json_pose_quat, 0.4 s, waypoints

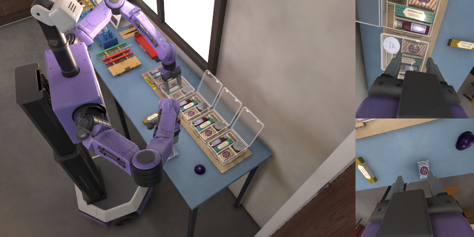R 369 -221 109, 0 0 -100, 21 -98 0, 64. L 493 75 99, 7 -18 -98, -97 -22 -3, 66. Base. Camera 165 -866 1186, 20 55 -81, 93 -36 -1
{"right": {"position": [0.369, -0.221, 0.109], "rotation": [0.001, -0.994, -0.107, 0.000], "gripper": 0.064}, "left": {"position": [0.493, 0.075, 0.099], "rotation": [0.049, 0.778, -0.621, 0.085], "gripper": 0.066}, "base": [0.000, 0.000, 0.000]}

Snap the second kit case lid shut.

{"right": {"position": [0.369, -0.222, 0.109]}, "left": {"position": [0.591, 0.069, 0.106], "rotation": [0.118, 0.762, -0.601, 0.209]}}
